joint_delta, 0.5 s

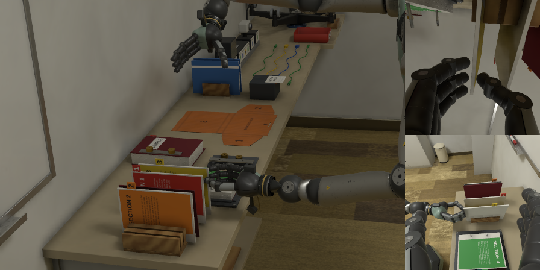R joints 86 16 -68 54 -63 32 137, 689 79 410, 1 88 -48, 100 -1 -1, 126, tips 0 -75 145, 23 74 147, 0 74 147, -23 74 147. L joints -1 37 -37 94 30 2 -56, 626 251 124, 99 -16 -1, 16 99 1, 10, tips 0 15 145, 23 -12 146, 0 -13 146, -23 -13 146. Torso joints 796. Base. Camera 156 1902 956, 26 -89 -38, -96 -26 -6

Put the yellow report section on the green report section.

R500500500501500500500500i500500500m500500500r500500500 L513495500488492498502498t500497499i500501500m500501500r500501500 B500500500
